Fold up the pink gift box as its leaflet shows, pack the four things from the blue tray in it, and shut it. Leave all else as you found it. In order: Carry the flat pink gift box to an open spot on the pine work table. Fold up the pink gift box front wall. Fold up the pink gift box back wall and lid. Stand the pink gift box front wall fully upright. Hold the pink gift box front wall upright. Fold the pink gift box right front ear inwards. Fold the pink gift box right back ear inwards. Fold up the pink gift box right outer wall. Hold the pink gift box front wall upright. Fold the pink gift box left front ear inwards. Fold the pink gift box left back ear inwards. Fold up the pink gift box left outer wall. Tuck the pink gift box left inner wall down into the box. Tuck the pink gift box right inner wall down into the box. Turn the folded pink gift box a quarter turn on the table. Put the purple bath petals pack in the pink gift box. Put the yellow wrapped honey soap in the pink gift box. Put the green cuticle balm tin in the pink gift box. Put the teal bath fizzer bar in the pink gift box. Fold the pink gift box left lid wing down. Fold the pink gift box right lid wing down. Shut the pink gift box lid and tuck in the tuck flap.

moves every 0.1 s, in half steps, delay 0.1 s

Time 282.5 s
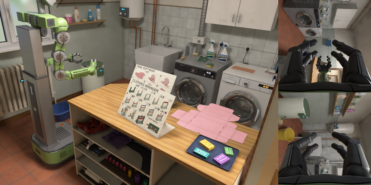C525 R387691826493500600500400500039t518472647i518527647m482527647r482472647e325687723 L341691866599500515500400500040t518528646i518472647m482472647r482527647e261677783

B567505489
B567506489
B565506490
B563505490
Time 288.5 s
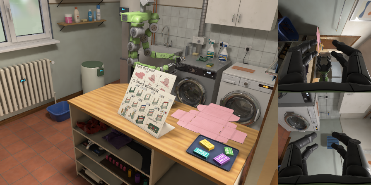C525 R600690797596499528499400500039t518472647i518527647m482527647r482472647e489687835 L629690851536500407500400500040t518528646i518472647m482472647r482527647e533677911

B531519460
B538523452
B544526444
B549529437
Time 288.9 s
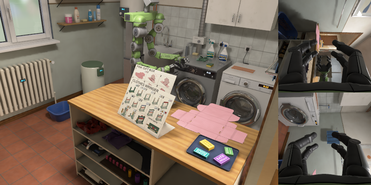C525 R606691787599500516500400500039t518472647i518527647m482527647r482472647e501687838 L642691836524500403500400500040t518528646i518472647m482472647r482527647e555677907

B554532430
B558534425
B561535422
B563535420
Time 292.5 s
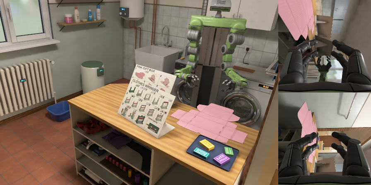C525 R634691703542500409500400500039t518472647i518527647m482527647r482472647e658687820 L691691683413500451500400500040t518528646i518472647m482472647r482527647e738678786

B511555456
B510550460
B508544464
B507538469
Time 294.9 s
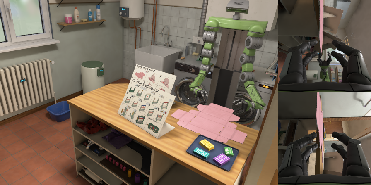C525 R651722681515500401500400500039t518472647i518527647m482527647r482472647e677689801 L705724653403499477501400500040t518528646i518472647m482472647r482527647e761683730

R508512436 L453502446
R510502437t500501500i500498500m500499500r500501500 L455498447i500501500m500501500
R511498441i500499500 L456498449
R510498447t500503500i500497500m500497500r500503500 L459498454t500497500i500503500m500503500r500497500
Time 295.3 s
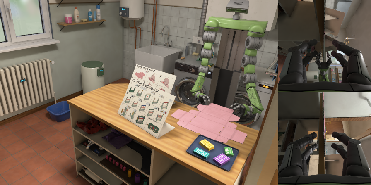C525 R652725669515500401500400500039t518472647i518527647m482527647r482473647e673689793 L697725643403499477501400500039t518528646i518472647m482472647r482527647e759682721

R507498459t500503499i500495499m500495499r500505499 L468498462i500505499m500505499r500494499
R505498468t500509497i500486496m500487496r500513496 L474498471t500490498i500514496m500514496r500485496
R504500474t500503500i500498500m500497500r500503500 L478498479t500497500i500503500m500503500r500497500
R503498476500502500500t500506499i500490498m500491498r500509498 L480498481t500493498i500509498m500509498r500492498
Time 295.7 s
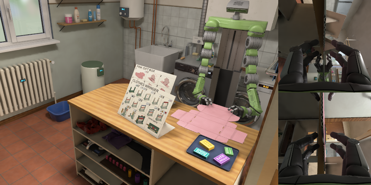C525 R654725659515500401500400500022t518479645i518518645m482519645r482481645e669687783 L689725634403500477500400500023t518521646i518482645m482482645r482518645e756677708

R504498484t500498502i500504502m500504502r500496502 L488498489t500502501i500496502m500496502r500505502
Rt500498501i500504501 Lt500502501
hold
Rt500502500i500498500m500498500r500502500 Lt500498501i500502501m500502501r500498501
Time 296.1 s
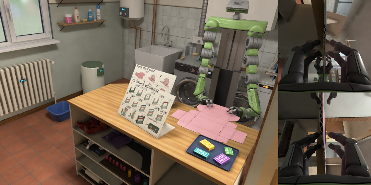C525 R655725656514500401500400500024t518479646i518519646m482520646r482480646e669687781 L687725631403500477500400500025t518521646i518480646m482480646r482520646e755676705

Rt500504500i500496500m500495500r500504500 Lt500495500i500505500m500505500r500495500
Rt500504500i500496500r500504500 L500498502t500495500i500505500m500505500r500495500
Rt500504500i500496500m500496500r500504500 Lt500494500i500506500m500506500r500494500
Rt500504500i500496500m500496500r500504500 Lt500495500i500505500m500505500r500495500
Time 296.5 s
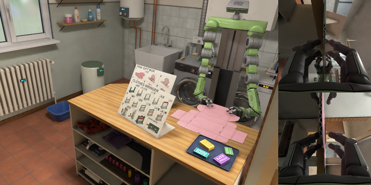C525 R654725656514500401500400500018t518482646i518517646m482517646r482482646e669687781 L687725631403500477500400500017t518517647i518483647m482483647r482517647e755676705

Rt500504500i500496500m500496500r500504500 Lt500495500i500505500m500505500r500494500
Rt500504500i500496500m500496500r500504500 Lt500495500i500506500m500506500r500494500
Rt500504500i500496500m500495500r500504500 Lt500495500i500505500m500505500r500494500
Rt500504500i500496500r500504500 Lt500495500i500506500m500506500r500494500
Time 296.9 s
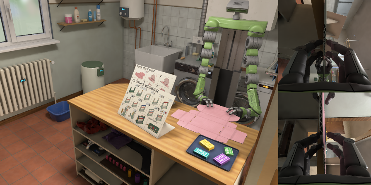C525 R654725656514500401500400500009t518487646i518512646m482512646r482487646e669687781 L687725631403500477500400500004t518510647i518490647m482490647r482510647e755676705

Rt500504500i500495500m500495500r500505500 Li500503499m500503499r500497499
Rt500504500i500495500m500495500r500505500 Lt500492495i500514493m500514493r500487493
Rt500505500i500495500m500495500r500505500 Lt500483490i500526485m500526485r500475485
Rt500504498i500494497m500494497r500506497 Lt500477486i500533478m500533478r500467478
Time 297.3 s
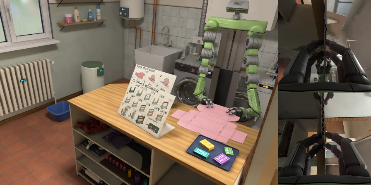C525 R654725656514500401500400500001t518491647i518508647m482508647r482491647e669687781 L687725631403500477500400500000t518507647i518492647m482492647r482507647e755676705

Rt500513493i500481489m500481489r500519489 Lt500478487
Rt500521487i500470480m500470480r500530480
Rt500523486i500468478m500468478r500532478
Rt500522487m500469480r500531480
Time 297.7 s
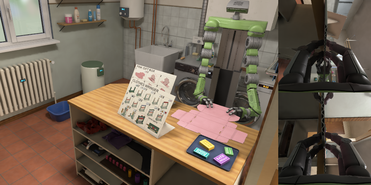C525 R655725656514500401500400500000t518493646i518506646m482506646r482493645e669687781 L686725632403500477500400500000t518506646i518493646m482494646r482506646e755676705

Ri500469479
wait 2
R497488503 L502488502
R497478503498500502500 L502476502498500502500
R499468506 L502466502495500503500
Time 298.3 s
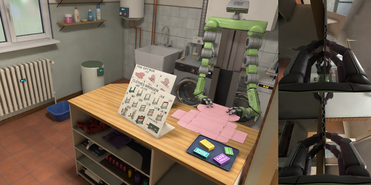C525 R654723656514500401501400500000t519494646i518506646m482506646r482493645e669687782 L686723632403500477500400500000t518506646i518493646m482494646r482506646e755677707

R500460508495500503500 L503460505495500503500
R501450513 L504448509497500503500
R500440516495500503500 L505438515497500503500
R501432521 L504432517495500503500
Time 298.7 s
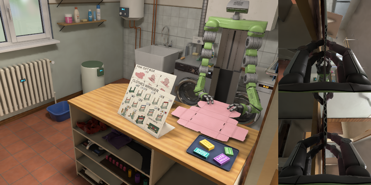C525 R655714657514498401502400503000t519494646i518506646m482506645r482493645e671688787 L687714633403498477502400502000t518506646i518493646m482494646r482506646e756679715

R501430521 L504430517495500503500
R502430519495500503500 L504430517
R502430519 L504430517497500503500
R502432519 L504430517495500503500
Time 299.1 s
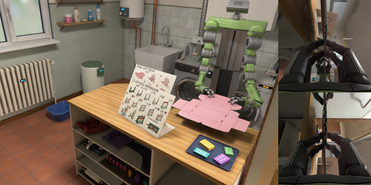C525 R655700661515496401504400504000t519494646i518506646m482506645r482493645e674688794 L687700636403496477503400504000t518506645i518493646m482494646r482506646e757679724

R502432519498500502500 L506430518495500503500
R503430521495500503500 L506430518497500503500
R503430521 L506430520497500503500
R505430522 L508430520
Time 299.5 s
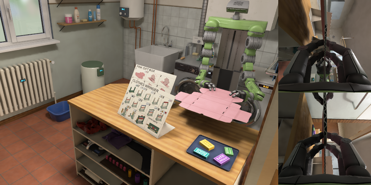C525 R656688664515495401505400506000t519494646i518506646m482506645r482493645e675688797 L688688639403494477504400506000t518506646i518493646m482494646r482506646e757679729

R505432524498500502500 L507430522
R507432524 L507430522498500502500
R507432524 L509432523
R507432524498500502500 L509432523498500502500
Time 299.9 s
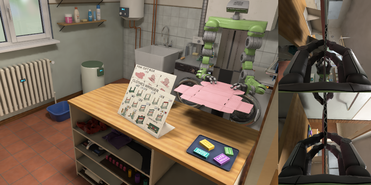C525 R657674668514494401505400507000t519494646i518506646m482506645r482493645e676687801 L689674643403494477505400507000t518506646i518493646m482494646r482506646e758677734

R507432524 L509432523
R506432526 L509432523498500502500
R506434526 L509432525
R507434524 L509432525
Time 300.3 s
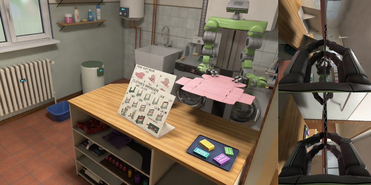C525 R659659673514494401506400507000t519494646i518506646m482506645r482493645e678685803 L691659649403493477505400507000t518506645i518493646m482494646r482506646e759675739

R509434525 L511434523
R507436524498500502500 L509434523498500502500
R507438524 L510436521
R506446520 L508446518
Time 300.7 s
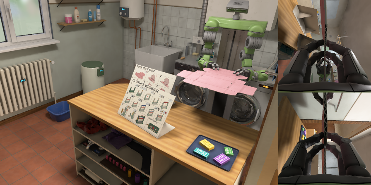C525 R660647677514493401506400508000t519494646i518506646m482506645r482493645e678684804 L692647652403493477506400508000t518506646i518493646m482494646r482506646e759673741

R505458515e497500495 L507456516
R502476511e497502495 L506474510
R501490506e498502498 L503488505
Re500500502
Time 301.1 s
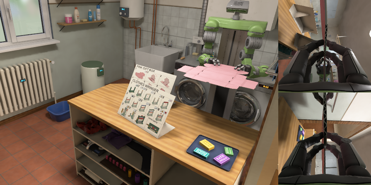C525 R661640679514493401506400508000t519494645i518506646m482505645r482493645e677683803 L693640655403493477506400508000t518506646i518493646m482494646r482506646e759672741

hold
hold
B500496500
B501491501
B502484502
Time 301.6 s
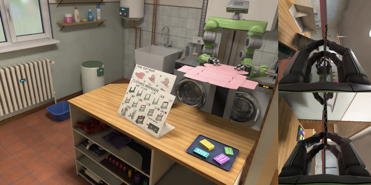C525 R661640679514493401506400508000t519494646i518506646m482506645r482493645e676683804 L693640655403492477506401508000t518506646i518493646m482494646r482506646e758672742

B503477502
B503469502
B504463503
B505458504
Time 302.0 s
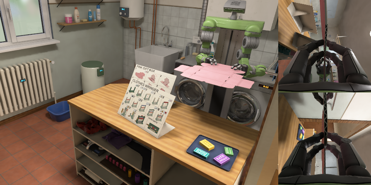C525 R654640682515493401506400508000t519494646i518506646m482506645r482493645e669683807 L686640658403492477506401508000t518506646i518493646m482494646r482506646e751672745

B506453505
B506448505
B507444505
B507440505
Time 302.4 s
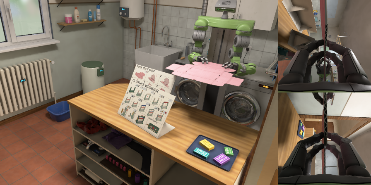C525 R635640691516493402506400508000t519494646i518506646m482506645r482493645e646683816 L667640667403492475506401508000t518506646i518493646m482494646r482506646e729672756

B507436506
B508433507
B508431507
Lm500531480 B508429506
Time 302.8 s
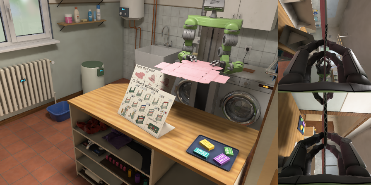C525 R615640700518493402506400508000t519494646i518506646m482506645r482493645e627683824 L648640676404492474506401508000t518506646i518493646m482494646r482506646e711672765

B508429506
B509429507
B509429507
B508430506
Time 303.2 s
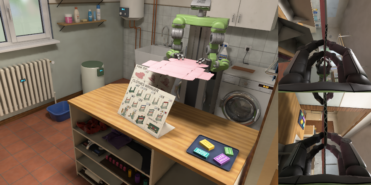C525 R590640710520493402505400508000t519494646i518506646m482506645r482493645e599683835 L623640688404492472505401508000t518506646i518493646m482494646r482506646e684672777

B508432506
B508435506
B507438506
B507442505
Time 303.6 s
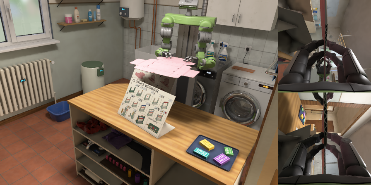C525 R562640721522493403505400509000t519494646i518506646m482506645r482493645e566683847 L595640699405492470505400509000t518506646i518493646m482494646r482506646e653672791

B506446505
B506451505
B505456504
B505462503
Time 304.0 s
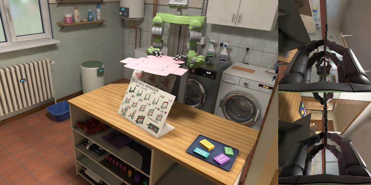C525 R543640728523493403505400509000t519494646i518506646m482506645r482493645e546683853 L577640707405492468505400509000t518506646i518493646m482494646r482506646e633672799

B504468503
L508500500500500502500 B503474503
B502481502
B501488501
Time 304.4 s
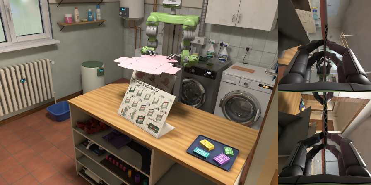C525 R532640732524493403505400509000t519494646i518506646m482506645r482493645e537683856 L567640711406492468505401509000t518506646i518493646m482494646r482506646e625672803

hold
B500496502
B499492505
B499484509
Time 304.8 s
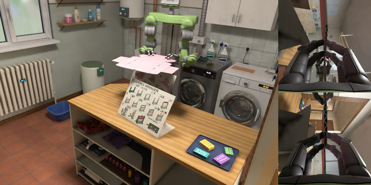C525 R530640733524493403505401509000t519494646i518506646m482506645r482493645e533683858 L565640712406492467506401509000t518506646i518493646m482494646r482506646e621672805

B498477513
B498470517
B497463521
B497457525
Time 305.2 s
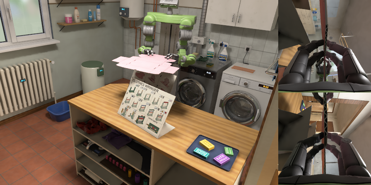C525 R527640735528493404505400509000t519494646i518506646m482506645r482493645e527683860 L562640715407492464506401509000t518506646i518493646m482494646r482506646e616672810

B497453528
L502500500 B497448531
B497443534
B497439536
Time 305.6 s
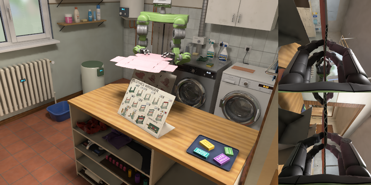C525 R519640741536493407504401509000t519494646i518506646m482506645r482493645e503683866 L555640724411492456505401509000t518506646i518493646m482494646r482506646e597672825

B496436538
B496433539
B496430541
B497429542
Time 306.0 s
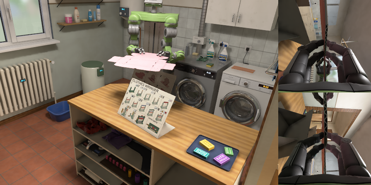C525 R508640746545493411503400510000t519494646i518506646m482506645r482493645e484683869 L546640733415492448504401510000t518506646i518493646m482494646r482506646e582672836

B496429542
B496430542
B496431541
B497431540
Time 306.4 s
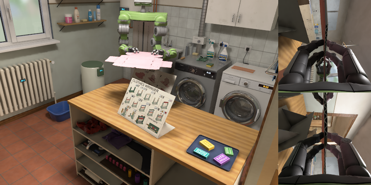C525 R493640752557493418502401510000t519494646i518506646m482506645r482493645e450683870 L533640744423492436502401510000t518506646i518493646m482494646r482506646e551672852

B497434539
B497437537
B496441535
B496444532
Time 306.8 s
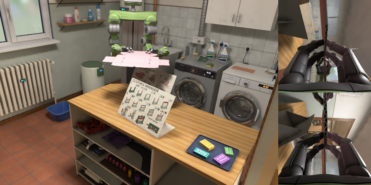C525 R480640755565493425500401510000t519494646i518506646m482506645r482493645e425683868 L521640752431492428501401510000t518506646i518493646m482494646r482506646e527672861

B497449530
B498455527
B498461524
B497467519
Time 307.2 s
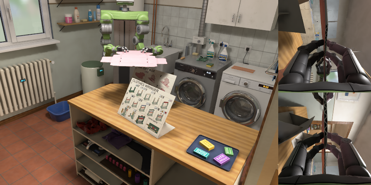C525 R471640756572493431499401510000t519494646i518506646m482506645r482493645e407683864 L511640757437492423500401510000t518506646i518493646m482494646r482506646e510672866

B498473516
B498480512
B499487508
B499494503
